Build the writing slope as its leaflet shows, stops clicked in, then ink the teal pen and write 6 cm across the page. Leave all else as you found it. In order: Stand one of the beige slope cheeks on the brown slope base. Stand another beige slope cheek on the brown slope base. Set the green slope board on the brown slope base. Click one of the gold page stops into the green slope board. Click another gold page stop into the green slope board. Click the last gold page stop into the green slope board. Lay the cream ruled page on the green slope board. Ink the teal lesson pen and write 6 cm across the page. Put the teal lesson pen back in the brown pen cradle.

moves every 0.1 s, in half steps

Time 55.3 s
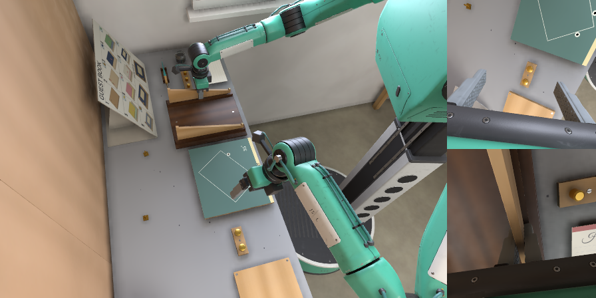C558 R479750471499600500476500597009e568677499 L519698337466594501588531535099e580649255

R502500502
hold
hold
hold
hold
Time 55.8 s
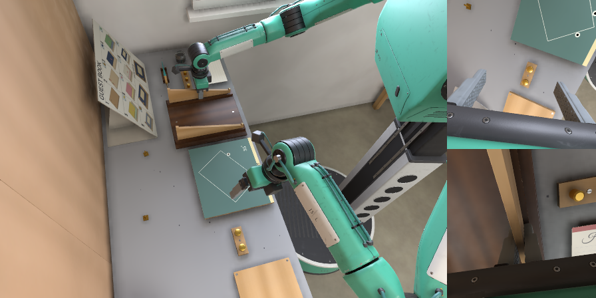C558 R479750471499600500476500597009e568677499 L519698337466594501588531535099e580649255

R502500502500500500540 L502498502500500500512
R502500502500500500540
R502500502500500500540
R502500502500500500540
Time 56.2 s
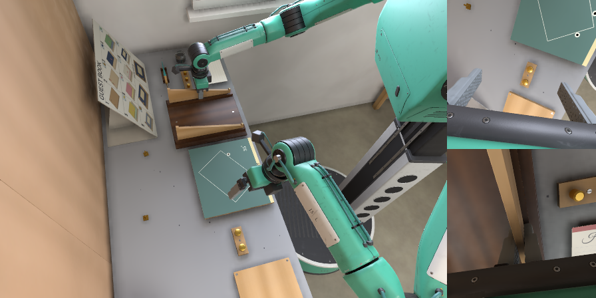C558 R479750471499600499476500597009e568677499 L519698337466594501588531535110e580649255

R502500502500500500540
R502500502500500500540
R502498500500500502540
R502496500500500502540
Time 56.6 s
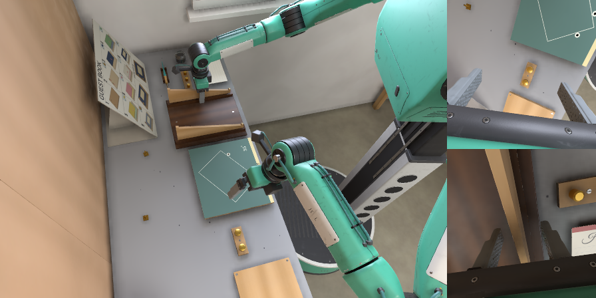C558 R479750471498600500476500597065e568677499 L519698338466594501588531535110e580649255

R502498500500500500540
R502498500500500500535
hold
hold
hold
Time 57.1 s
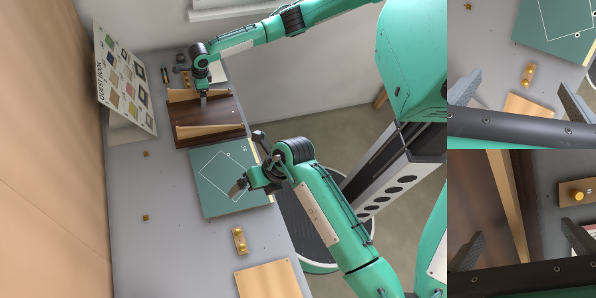C558 R479750471498600500476500597110e568677500 L519698337466594501588531535110e580649255

R502486500 L502506502500502498500
R502468500 L502516504502502496500
R502444500 L502528506505504492500
R502424500 L503538508507506488500
